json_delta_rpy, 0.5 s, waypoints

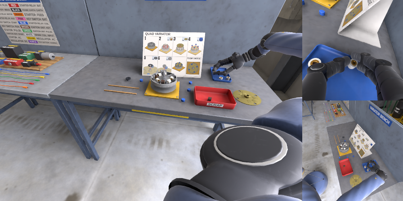R 449 -1018 32, 68 41 -61, 67 -68 29, 7, tips 0 -17 176, 15 5 175, -15 21 178. Base. Head -43 39. Camera 114 -69 483, 57 -53 -63, -68 -73 -1

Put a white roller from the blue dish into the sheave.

{"arm": {"position": {"x": -0.2, "y": 0.1, "z": 27.3}, "grip": 0.00, "thumb": {"thumb_x": 0.0, "thumb_y": 7.1, "thumb_z": -2.7}, "index": {"index_x": 0.0, "index_y": -0.9, "index_z": -0.4}, "middle": {"middle_x": 0.0, "middle_y": -9.7, "middle_z": -3.0}}}
